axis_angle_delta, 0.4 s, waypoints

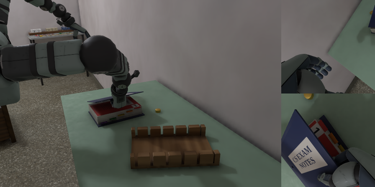R 490 -3 96, 3 97 -22, 9 -23 -97, 0, tips 13 33 105, 19 44 106, 4 44 105, -10 42 102. L 466 401 278, -1 1 -100, -96 26 1, 50, tips 13 -8 105, 18 -70 105, 3 -71 105, -10 -71 102. Base. Camera 171 -893 488, 41 83 -37, 89 -46 -4

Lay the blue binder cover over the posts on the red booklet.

right position: -0.1 0.0 -0.2; rotation: 0.99 0.13 -0.02 0.8; thumb: -0.1 1.4 -0.5; index: -0.2 -0.9 -0.4; middle: 0.0 -0.1 0.0; ring: 0.0 -0.2 -0.1
left position: 0.0 0.0 0.0; gripper: 5.0; thumb: 0.0 0.0 0.0; index: 0.0 0.0 0.0; middle: 0.0 0.0 0.0; ring: 0.0 0.0 0.0
